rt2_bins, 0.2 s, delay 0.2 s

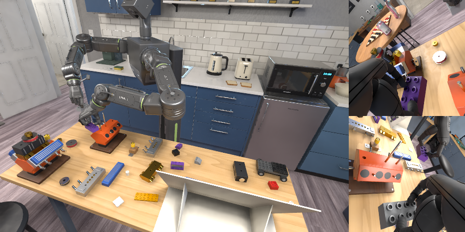R 450 29 1040, 1 -4 -100, -2 100 -4, 16, tips 15 19 91, 14 59 92, 5 37 52, -9 36 47, -19 35 43. L 422 257 1040, 0 0 -100, -94 34 0, 16, tips 16 -19 91, 14 -59 92, 5 -38 53, -9 -36 47, -18 -35 43. Base. Camera 391 1021 1508, -40 -76 -51, -89 45 4

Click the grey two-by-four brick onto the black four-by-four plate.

0 128 129 129 128 128 128 252 128 128 128 128 128 128 128 128 128 128 128 128 128 128 128 128 128 128 128 128 128 251 128 128 128 128 128 128 128 128 128 128 128 128 128 128 128 128 128 128
